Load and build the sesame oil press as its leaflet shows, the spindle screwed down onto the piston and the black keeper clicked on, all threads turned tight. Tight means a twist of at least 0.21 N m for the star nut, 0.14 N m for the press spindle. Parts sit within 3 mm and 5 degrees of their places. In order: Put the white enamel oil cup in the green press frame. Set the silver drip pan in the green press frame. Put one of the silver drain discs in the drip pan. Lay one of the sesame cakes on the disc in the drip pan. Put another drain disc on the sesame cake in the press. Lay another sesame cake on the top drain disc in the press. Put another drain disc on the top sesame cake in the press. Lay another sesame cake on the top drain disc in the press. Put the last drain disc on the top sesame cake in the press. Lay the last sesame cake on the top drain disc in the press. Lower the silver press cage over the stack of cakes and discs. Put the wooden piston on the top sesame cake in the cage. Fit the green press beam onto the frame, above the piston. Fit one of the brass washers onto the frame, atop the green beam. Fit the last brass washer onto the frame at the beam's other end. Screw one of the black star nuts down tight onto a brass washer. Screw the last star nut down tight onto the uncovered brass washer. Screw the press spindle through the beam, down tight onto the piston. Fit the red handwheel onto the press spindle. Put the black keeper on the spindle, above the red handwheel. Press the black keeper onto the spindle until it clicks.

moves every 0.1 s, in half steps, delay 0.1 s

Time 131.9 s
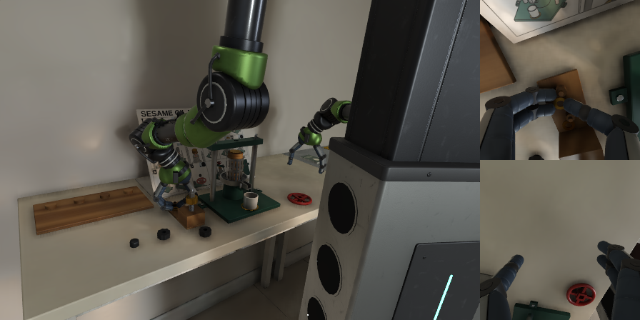C518 R571588511500600500586500448113t500434646i512565647m488565647e604512420 L458606438500600501597500526009t500513628i512487630m488487630e497516377

L501492498
L501486498
L501478498
L501470498t500498500m500503499
L502458501
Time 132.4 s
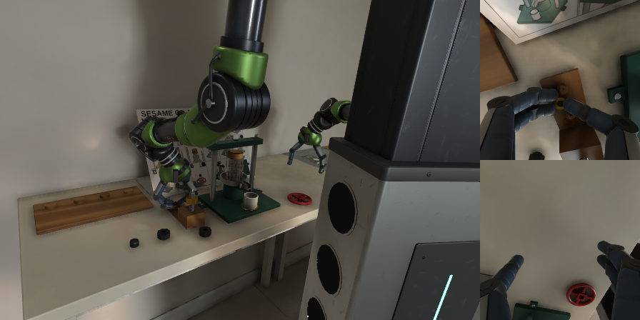C518 R571588511500600500586500448113t500434646i512565647m488565647e604512420 L458604438500600501597500526008t500513628i512489630m488487630e498516377

L500440516
L499420538497500497500i500501500
L502406564494500498500t500497499
L508400582493500496500
L520398586494500498500m500504499
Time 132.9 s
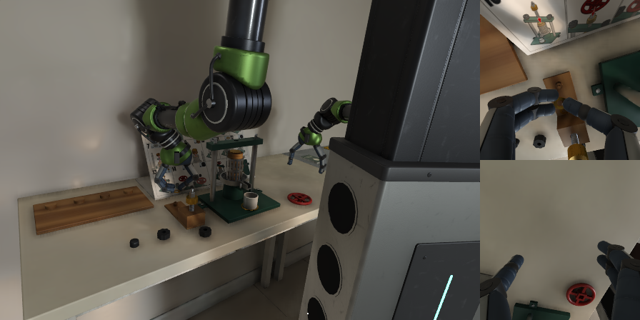C518 R571588511500600500586500448113t500434646i512565647m488565647e604512420 L458591444501600499597499526007t500513629i512490629m488487630e498516377

L535396581494500498500i500501500
L550394568
L567394558496500499500
L581400546
L592408542
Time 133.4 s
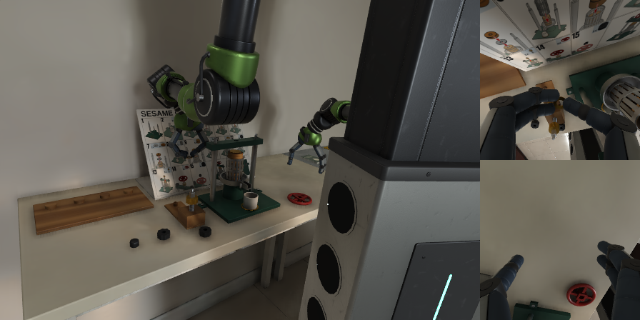C518 R571588511500600500586500448113t500434646i512565647m488565647e604512420 L466569460502600495597500526007t500512629i512491629m488487631e494515385

L603420538502500501500
L614432537
L621446535504500501500
L626460536507500501500
L628472536508500499500
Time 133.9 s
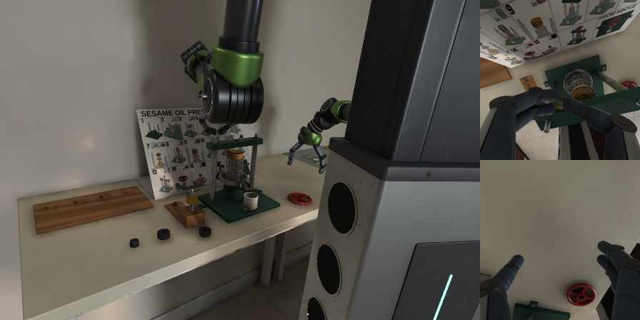C518 R571588511500600500586500448113t500434646i512565647m488565647e604512420 L487552469500600495597501526007t500512629i512491629m488487631e497515387

L628482536508500499500
L612494530
L587506523506500499500
L557512513
hold
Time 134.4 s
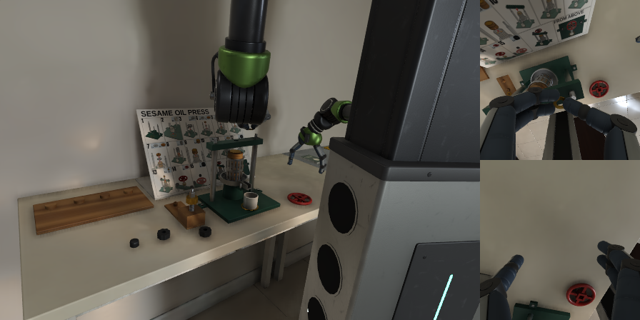C518 R571588511500600500586500448113t500434646i512565647m488565647e604512420 L512549477500600499597501526007t500512629i512491629m488487631e501515389

hold
hold
hold
hold
L500504500
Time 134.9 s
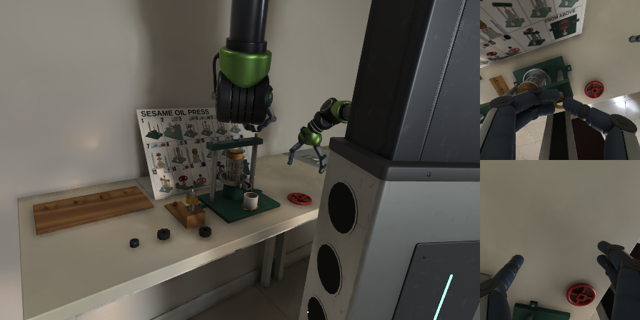C518 R571588511500600500586500448113t500434646i512565647m488565647e604512420 L516550477500600500597500526007t500512629i512491629m488487631e501515389

L500510500498500499500
L500512500
L498512499
L500510497
L500508497
